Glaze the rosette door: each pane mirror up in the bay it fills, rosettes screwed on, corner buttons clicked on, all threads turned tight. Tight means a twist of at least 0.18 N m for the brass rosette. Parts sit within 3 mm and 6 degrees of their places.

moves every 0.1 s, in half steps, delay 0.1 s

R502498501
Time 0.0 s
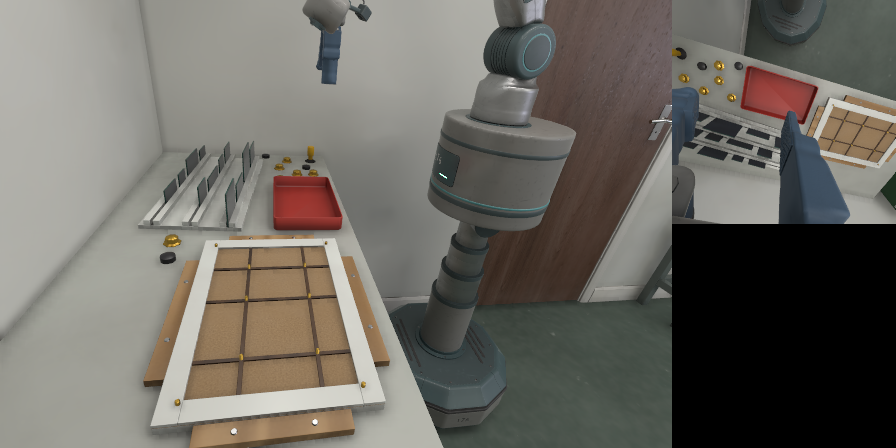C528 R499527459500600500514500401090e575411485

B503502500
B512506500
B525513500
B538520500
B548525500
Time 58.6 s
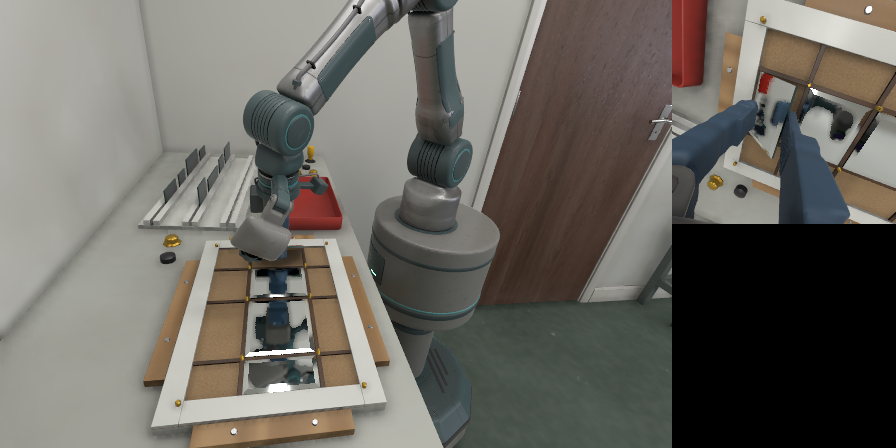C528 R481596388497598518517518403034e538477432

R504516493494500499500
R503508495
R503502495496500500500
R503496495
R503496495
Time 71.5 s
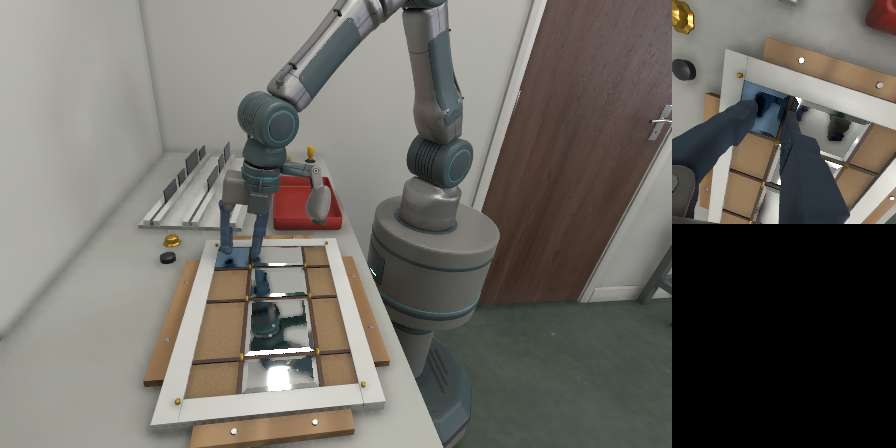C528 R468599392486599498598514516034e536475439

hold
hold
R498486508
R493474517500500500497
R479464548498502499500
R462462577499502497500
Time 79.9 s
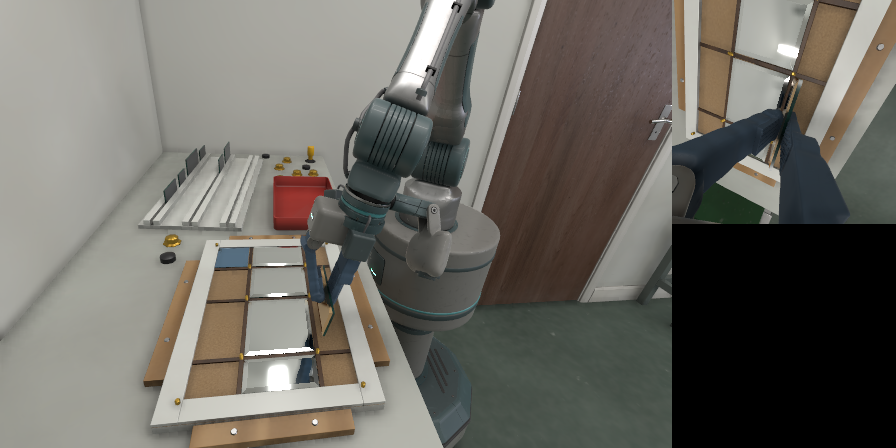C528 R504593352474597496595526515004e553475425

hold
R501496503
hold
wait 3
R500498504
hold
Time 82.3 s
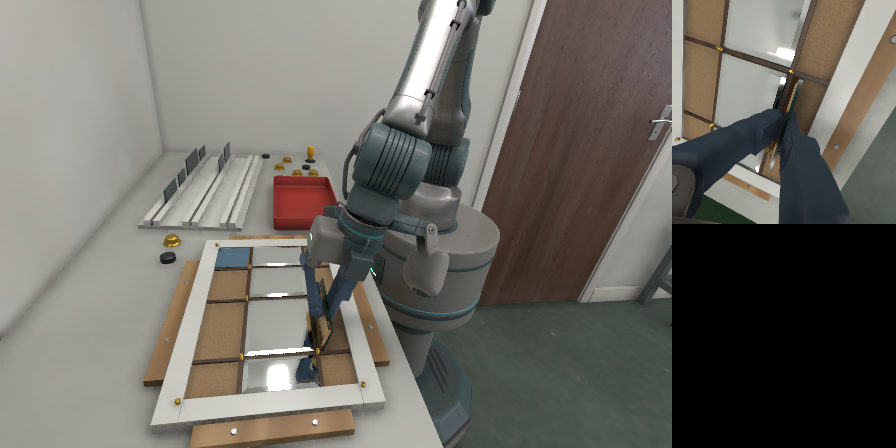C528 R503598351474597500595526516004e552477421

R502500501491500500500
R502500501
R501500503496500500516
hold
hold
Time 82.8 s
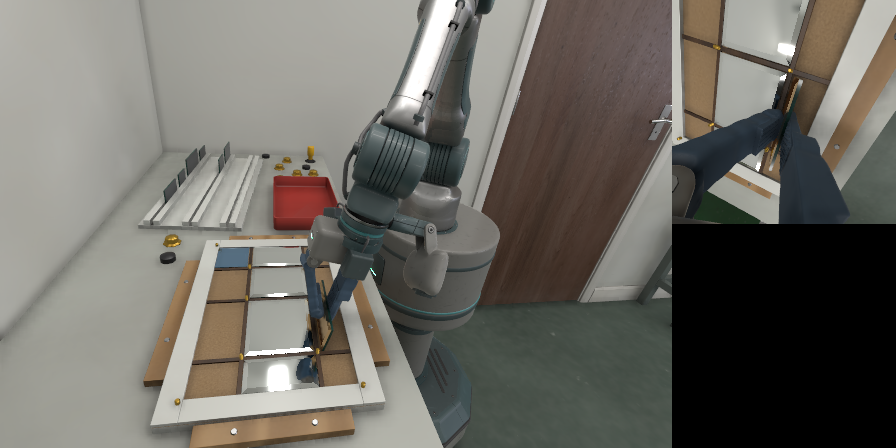C528 R503598351474596496595526515013e552477422

hold
R503496504500500500512
R509494505501500498500
R518492505500500496500
R524492506501500494500
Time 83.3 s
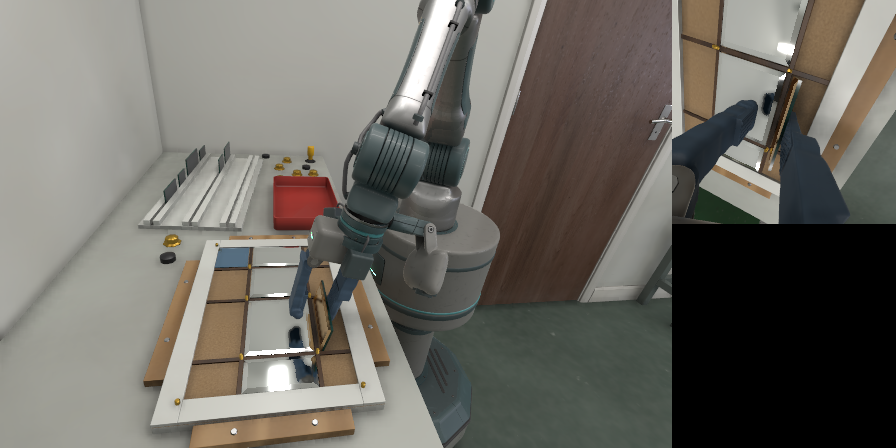C528 R504598352475597496596525515034e552476423

R526494507502500492500
R524498506502500492500
R520500504500500491500
R516504504500500491500
R514506503502500492500
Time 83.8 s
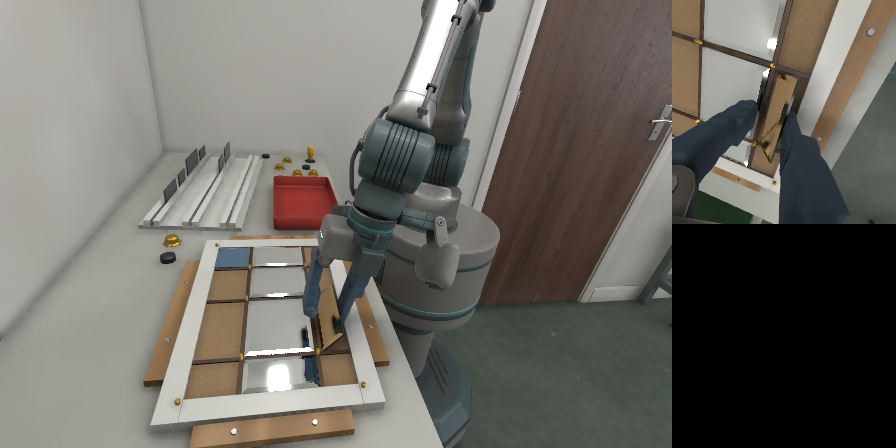C528 R510598353482598497597519515034e553476423

R510506503501500494500
R510502503501500494500
R507498504
R510496503
R510494503
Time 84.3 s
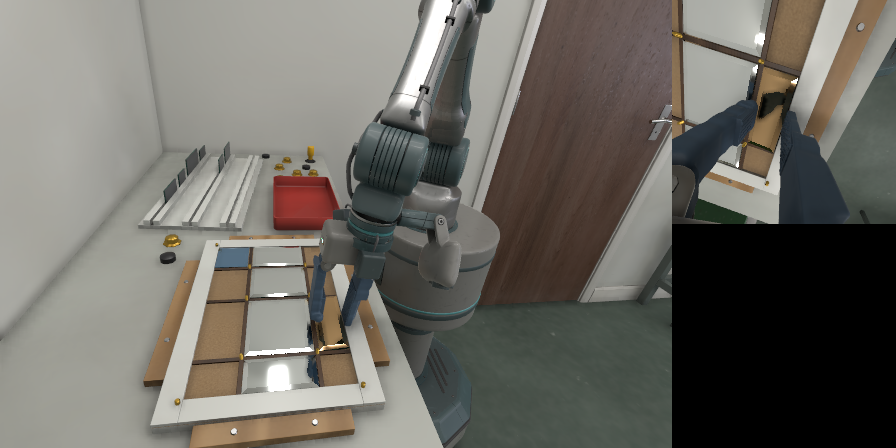C528 R512599353486599498598514516034e553476423

R510492503
hold
hold
hold
R498486508
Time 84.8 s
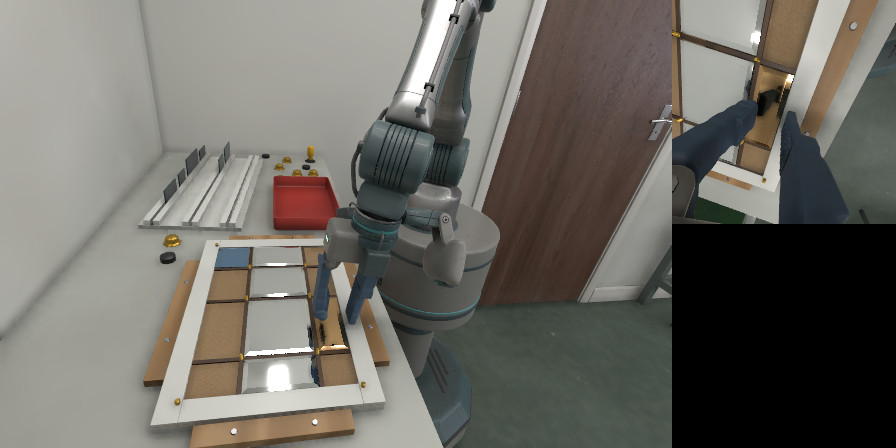C528 R513598353486599498598514516034e553476423

R492476519
R475470546
R457474575501502498497
R443474601
R434472612501502498495
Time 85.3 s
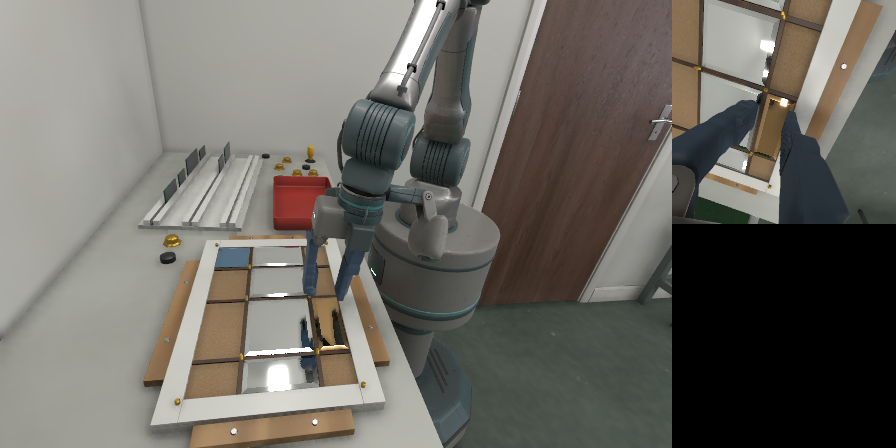C528 R507593363487599498598513515034e553473430

R432472618
R431472619501502498500
R432474618
R431474619503502499500
R431478619504502497500
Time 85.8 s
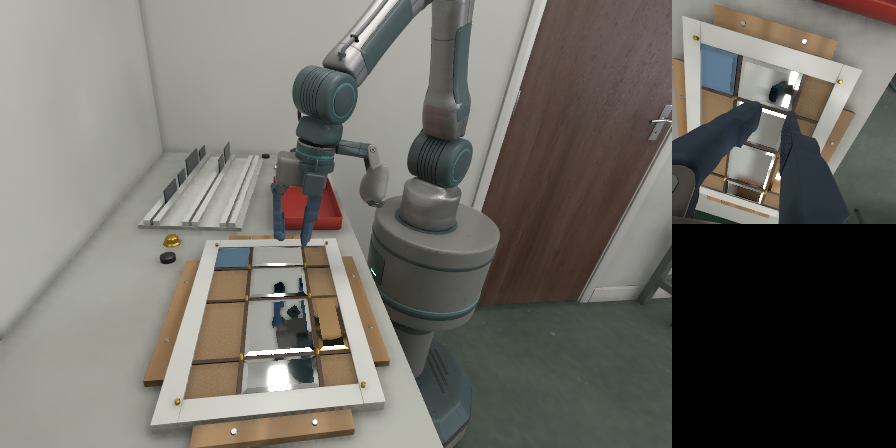C528 R488587395489599497598511514029e553467449

R431480619504502497500
R429482618504504497500
R430484621504504497497
R428486620502504496497
R428488620502502496500
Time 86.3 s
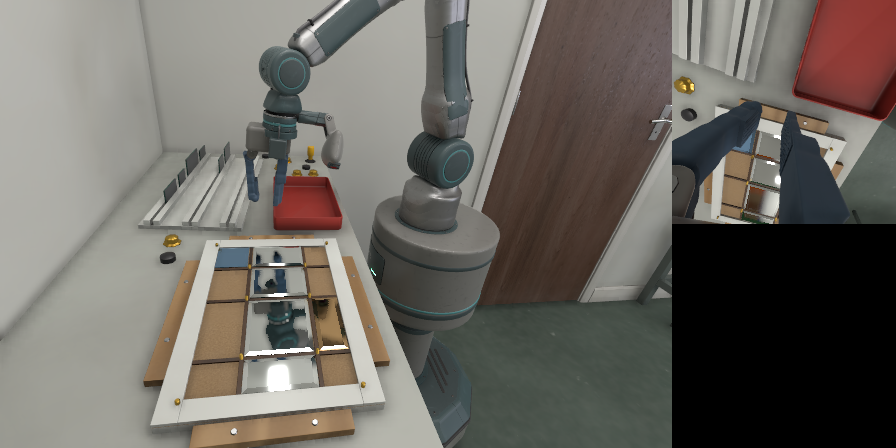C528 R471583425493600498599507512029e550467457

R428486620504502497500
R431486619504502497500
R431488619504504497500
R428490620
R428492620504502497500
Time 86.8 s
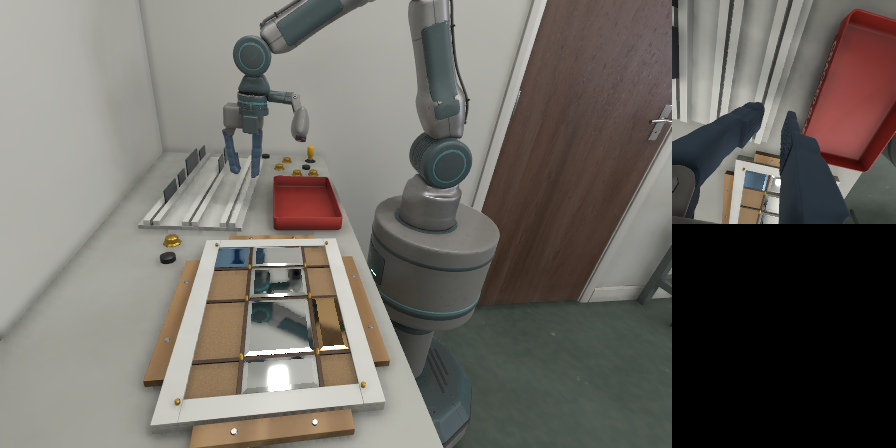C528 R454580454497600499599504510026e539470463

R428494620
R429498618503502499500
R429500618503502499500
R429502618503502499500
R429502618503502499500
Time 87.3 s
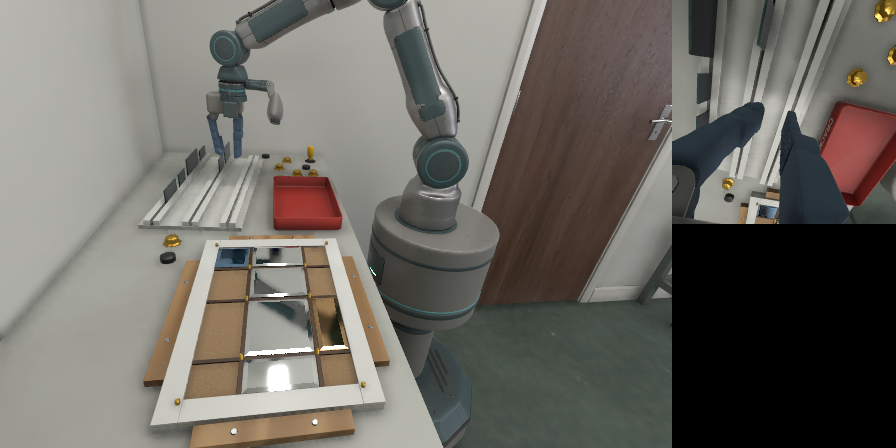C528 R436580484499600499600501509026e524477473

R434504610503502499500
R442506594
R463516560
R482522529502500501500
R497516505
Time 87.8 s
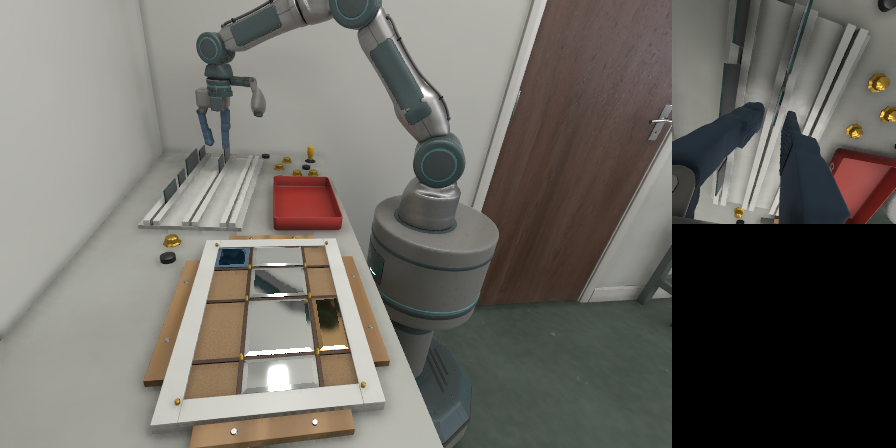C528 R424583503500600499600500508026e512486482

R500504500
hold
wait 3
R502498496
R503498495
hold
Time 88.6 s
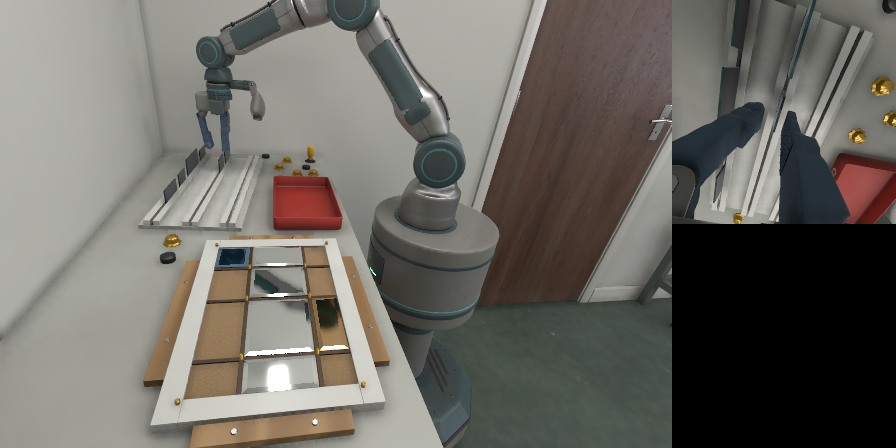C528 R424584504500600500600500508026e511486482

hold
hold
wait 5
R501510498
R499524497500500500495
R497540496
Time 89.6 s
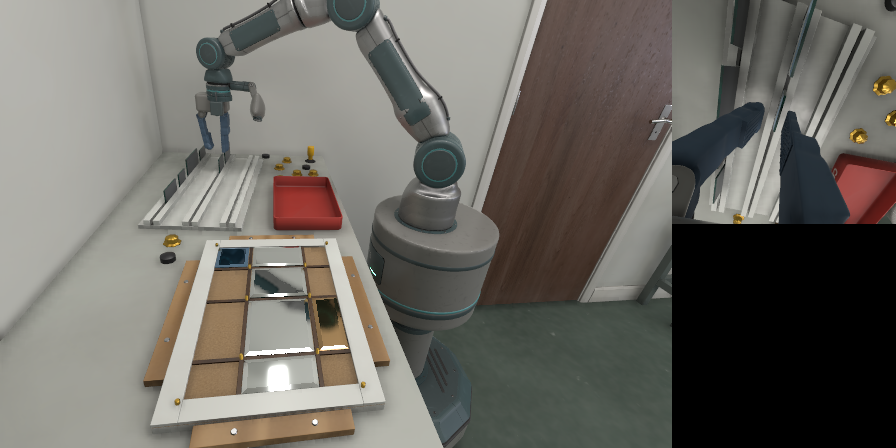C528 R424587503500600500600500508026e510487482

R497546496500500500494
R496542498
R498532499
R501518498
R504508497500500500480
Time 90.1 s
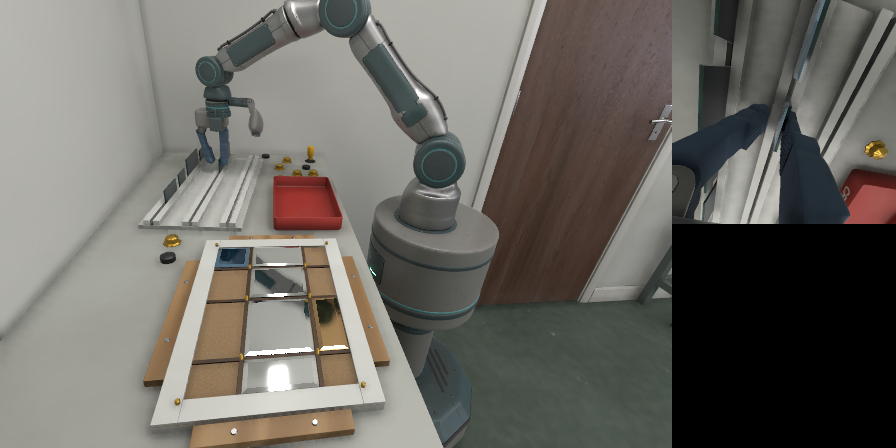C528 R423596503500600500600500508020e507490483

hold
R501498498
hold
R503494499
R503484499
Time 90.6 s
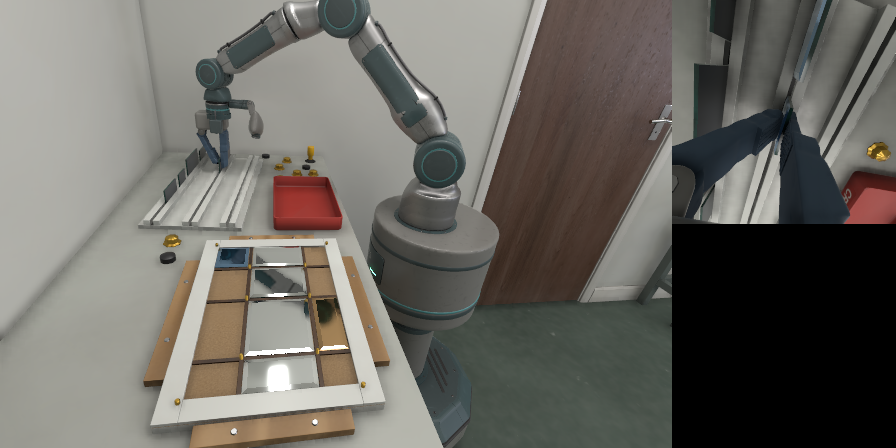C528 R423597503500600500600500508004e507490483

R503472499
R503462499
R503456499
R501452498
R503454495
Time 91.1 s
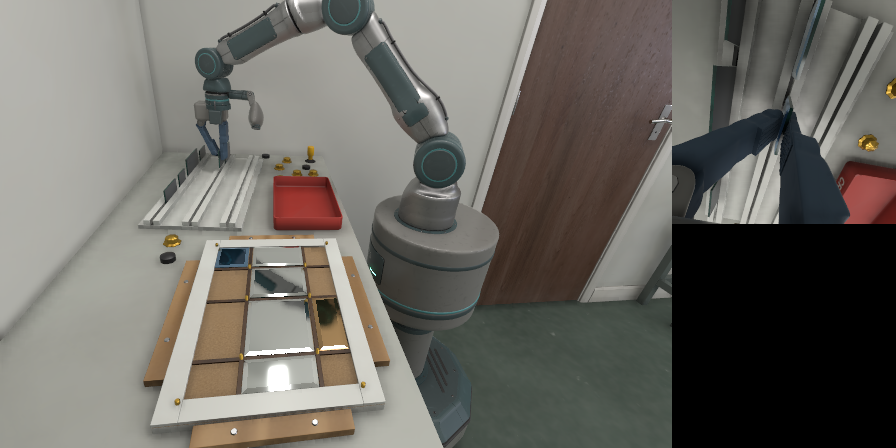C528 R423588503500600500600500508004e509488482

R505462482500504500500
R511470463502506501500
R521484427501512503500
R530494398501518503500
R536500376500522504500
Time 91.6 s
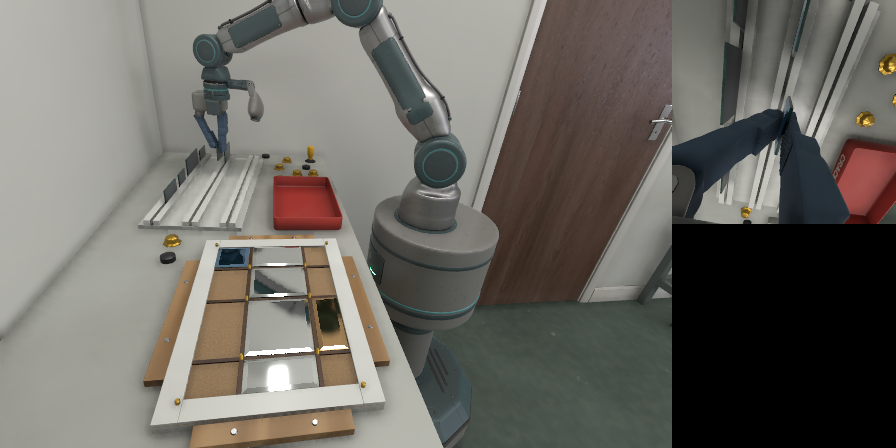C528 R426583490499600501600501500004e515483476

R539500366498522504500
R541502363498524504500
R540502364498526504500
R540502364500528504500
R540500364500532504500
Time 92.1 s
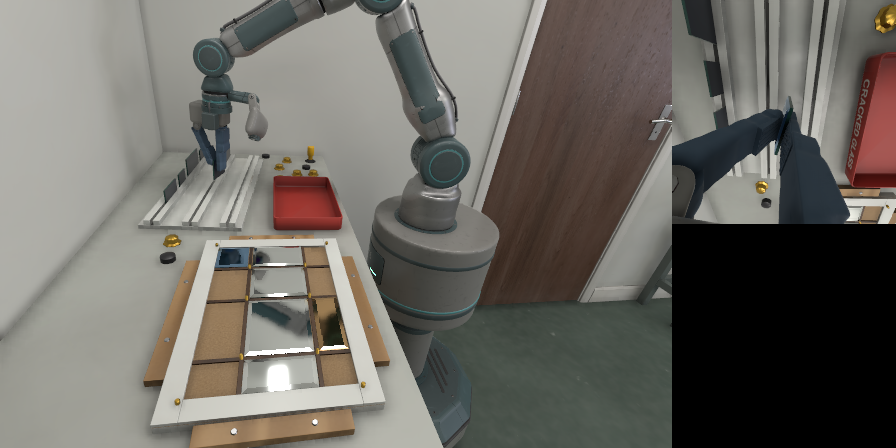C528 R434584460495600502598505480004e522478465

R541500363502536505500
R540500364502540505500
R540502364503542506500
R539502366503544506500
R539502366503546506500
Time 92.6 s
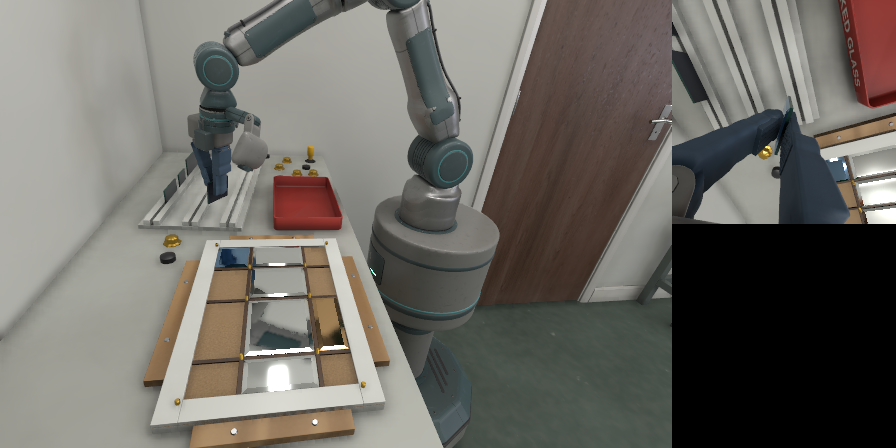C528 R444585423491599509584512446004e528476449

R539500366502546505500
R539500366501546507500
R539500369503546506500
R539502369503542506500
R538502368503540504500
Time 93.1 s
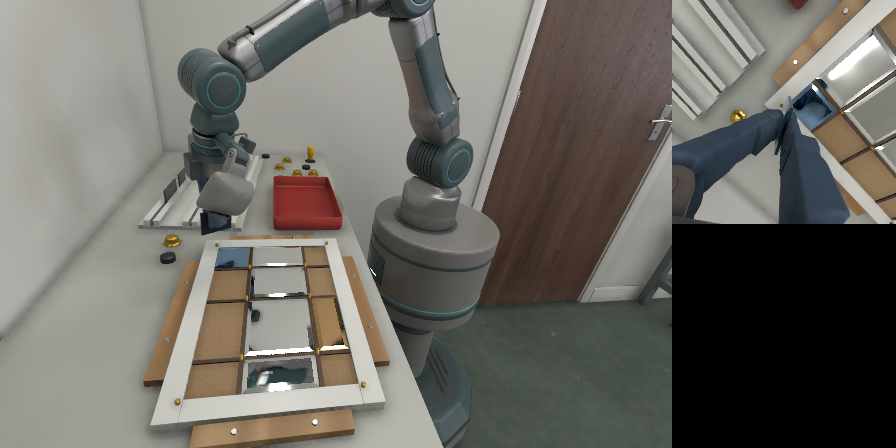C528 R453585389490598517556519419004e528481432

R540502367503536504500
R540500367503532504500
R540500367503528504500
R539500369502526501500
R539502369502524501500
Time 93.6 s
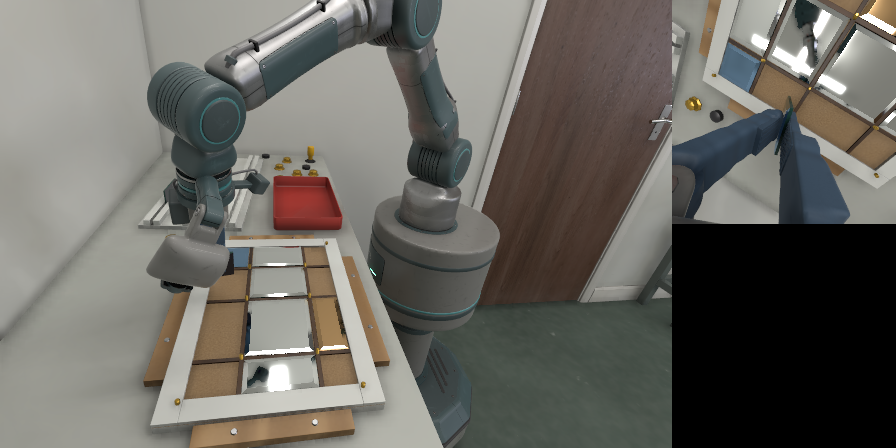C528 R463586355493597523531524408004e526495411

R540502372502522501500
R536506383502520501500
R531512405502518501500
R517522443
R508526477
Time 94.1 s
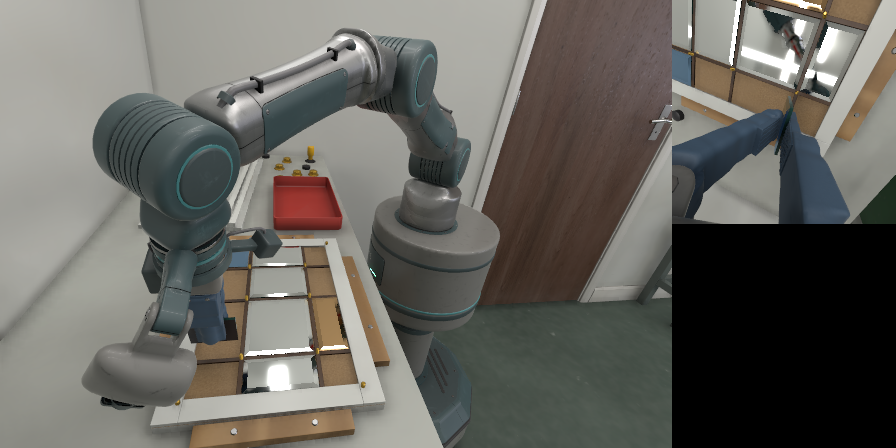C528 R470590328496596526516527405004e524517392

R502518496
hold
R501498503500502500500
hold
hold
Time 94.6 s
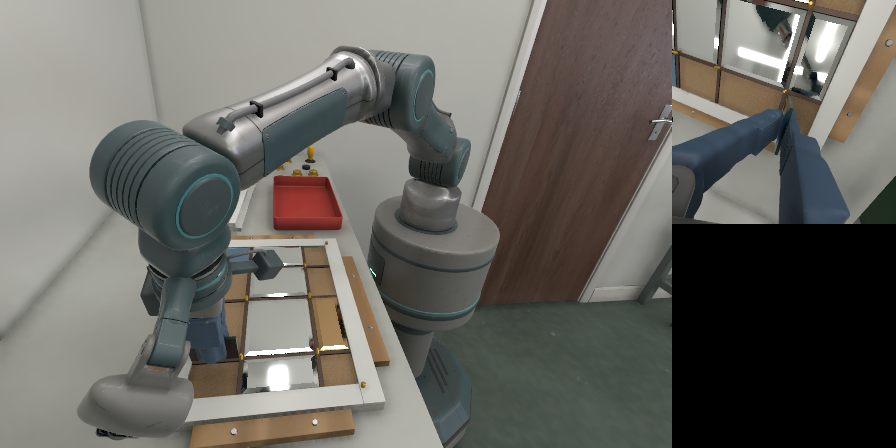C528 R470592328496597526515526405004e524519391

hold
hold
R503498504
R503496506
R502496508
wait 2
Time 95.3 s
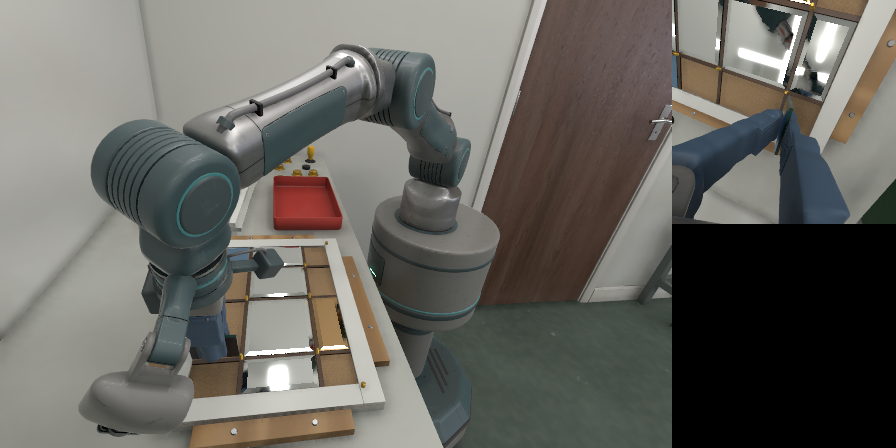C528 R470592328496597526515526405004e524518391

hold
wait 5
R501506503499498493500
R502514501501498485500
R499518502
R499514502501500494500
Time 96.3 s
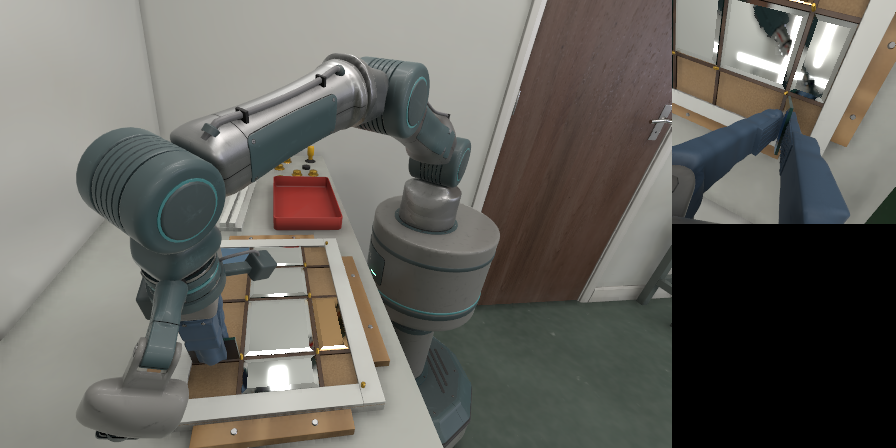C528 R470595328503596527518526405004e521523390

R501504503
R498500504
R496498503
R496498503499500502500
R499498502500500509500
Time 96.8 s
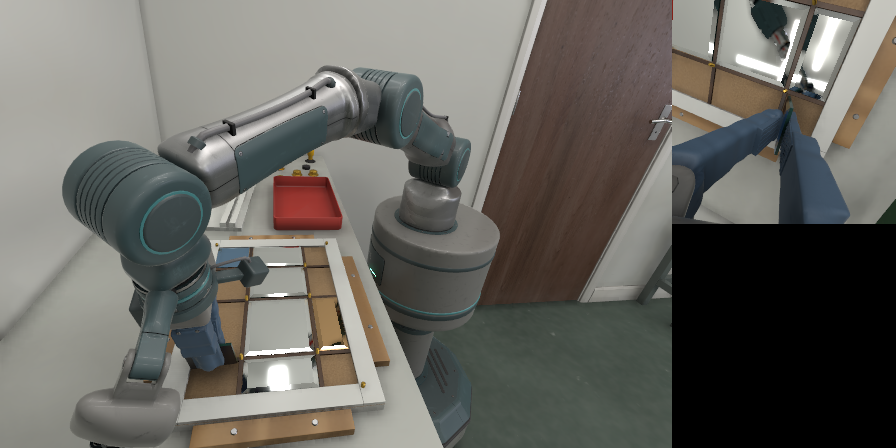C528 R469596328503596527518526405004e520525390

R501500503498500517500
R504500502
R505500503497500505516
hold
hold
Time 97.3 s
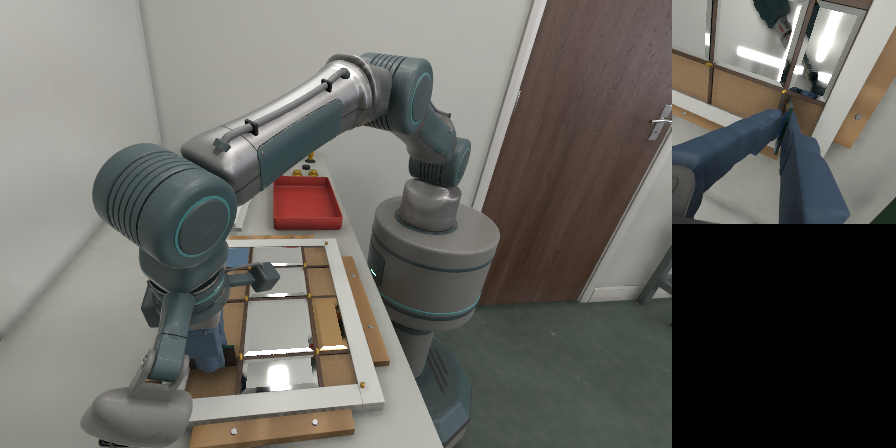C528 R469597328496597525516526405011e523519391

hold
R502496501500500500512
R504494493
R506494485496500500500
R508494477493500501500
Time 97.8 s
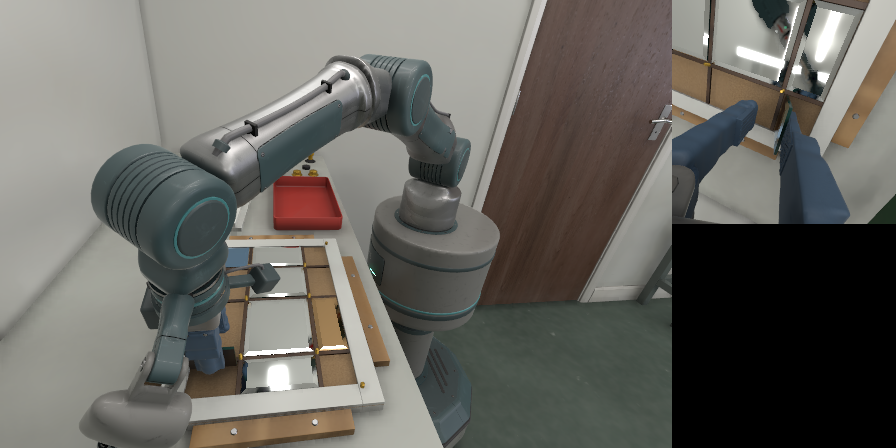C528 R470596326496597525516525404034e523521390

R506494476491500500500
R506500476492500498500
R504504480492500498500
R504510484491500500500
R504512489491500500500
